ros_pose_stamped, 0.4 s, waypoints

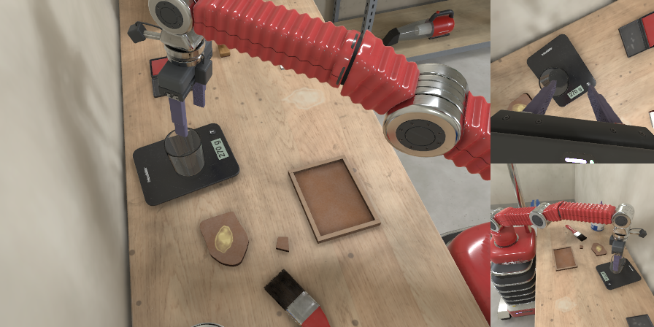R 468 664 1003, 7 12 -99, 84 -54 0, 75. Camera -129 623 1627, 58 -6 -81, -20 -98 -7
pose: {position: {x: 0.4678, y: 0.6638, z: 1.0028}, orientation: {x: -0.876, y: -0.476, z: -0.061, w: 0.035}}
gripper: {position: 0.0752}

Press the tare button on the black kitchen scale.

pose: {position: {x: 0.5155, y: 0.6349, z: 0.9766}, orientation: {x: -0.888, y: -0.456, z: -0.057, w: 0.028}}
gripper: {position: 0.0172}
